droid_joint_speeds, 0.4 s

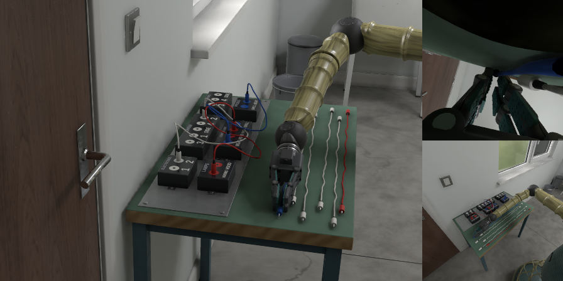R joints 91 32 68 101 11 -12 72, 746 158 29, 13 94 -31, -99 14 0, 12. Torso joints 512. Camera 845 1581 802, 5 -91 -40, -100 -6 2

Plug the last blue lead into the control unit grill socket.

[0.24, -0.01, -0.11, 0.04, 0.05, -0.05, 0.10, 1.00, 0.001]
